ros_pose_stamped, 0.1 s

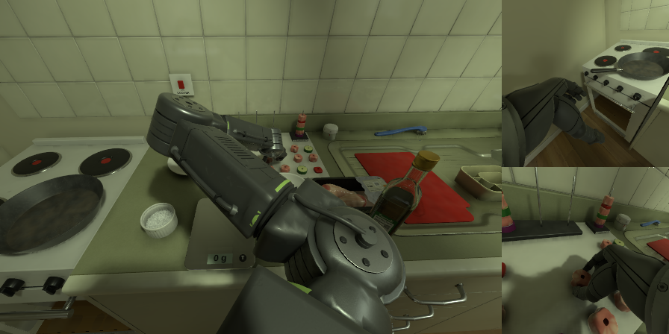R 367 -632 24, 39 -9 -91, -24 -97 0, 17, tips 13 18 104, 13 58 105, 6 37 59, -9 34 53, -18 33 48. L 459 295 211, 9 -46 -88, -98 -18 0, 72, tips 13 3 104, 18 -82 105, 4 -82 105, -11 -82 102, -23 -83 89. Base. Head -58 40. Camera 98 -72 498, 41 -65 -64, -85 -53 0
right_pose: {position: {x: 0.3671, y: -0.6325, z: 0.0245}, orientation: {x: 0.971, y: -0.117, z: 0.205, w: 0.023}}
right_gripper: {position: 0.0171}
right_thumb: {thumb_x: 0.0130, thumb_y: 0.0177, thumb_z: 0.1042}
right_index: {index_x: 0.0133, index_y: 0.0582, index_z: 0.1051}
right_middle: {middle_x: 0.0057, middle_y: 0.0366, middle_z: 0.0591}
right_ring: {ring_x: -0.0086, ring_y: 0.0338, ring_z: 0.0526}
right_little: {little_x: -0.0178, little_y: 0.0327, little_z: 0.0476}
left_pose: {position: {x: 0.4591, y: 0.2946, z: 0.2108}, orientation: {x: 0.745, y: -0.621, z: 0.188, w: 0.154}}
left_gripper: {position: 0.0724}
left_thumb: {thumb_x: 0.0127, thumb_y: 0.0030, thumb_z: 0.1042}
left_index: {index_x: 0.0180, index_y: -0.0820, index_z: 0.1049}
left_middle: {middle_x: 0.0036, middle_y: -0.0820, middle_z: 0.1052}
left_ring: {ring_x: -0.0109, ring_y: -0.0821, ring_z: 0.1020}
left_little: {little_x: -0.0232, little_y: -0.0825, little_z: 0.0887}
base: {forward: 0.0000, left: 0.0000, turn_left: 0.000}
head: {pan: -1.011, tilt: 0.696}

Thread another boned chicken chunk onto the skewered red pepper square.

right_pose: {position: {x: 0.3727, y: -0.6356, z: 0.0560}, orientation: {x: 0.971, y: -0.117, z: 0.205, w: 0.023}}
right_gripper: {position: 0.0026}
right_thumb: {thumb_x: 0.0138, thumb_y: 0.0290, thumb_z: 0.1016}
right_index: {index_x: 0.0148, index_y: 0.0463, index_z: 0.1022}
right_middle: {middle_x: 0.0057, middle_y: 0.0366, middle_z: 0.0568}
right_ring: {ring_x: -0.0086, ring_y: 0.0339, ring_z: 0.0510}
right_little: {little_x: -0.0170, little_y: 0.0337, little_z: 0.0461}
left_pose: {position: {x: 0.4589, y: 0.2946, z: 0.2109}, orientation: {x: 0.745, y: -0.621, z: 0.188, w: 0.155}}
left_index: {index_x: 0.0181, index_y: -0.0818, index_z: 0.1049}
left_middle: {middle_x: 0.0036, middle_y: -0.0826, middle_z: 0.1052}
left_little: {little_x: -0.0231, little_y: -0.0827, little_z: 0.0886}
head: {pan: -1.009, tilt: 0.697}
